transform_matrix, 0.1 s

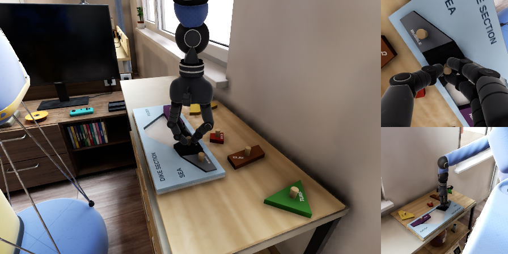R 598 -349 66, 0 0 -100, -80 60 0, 2, tips 0 -12 177, 15 13 179, -15 12 178. Camera 379 -801 388, 38 78 -50, 90 -43 1
matrix: -0.604 -0.797 -0.005 0.598 -0.797 0.604 -0.005 -0.349 0.007 0.001 -1.000 0.066; gripper: 0.002; thumb: 0.000 -0.012 0.177; index: 0.015 0.013 0.179; middle: -0.015 0.012 0.178

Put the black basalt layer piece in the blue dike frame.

matrix: -0.603 -0.797 -0.003 0.599 -0.797 0.603 -0.006 -0.354 0.007 -0.001 -1.000 0.063; gripper: 0.001; thumb: 0.000 -0.009 0.175; index: 0.015 0.010 0.178; middle: -0.015 0.009 0.177
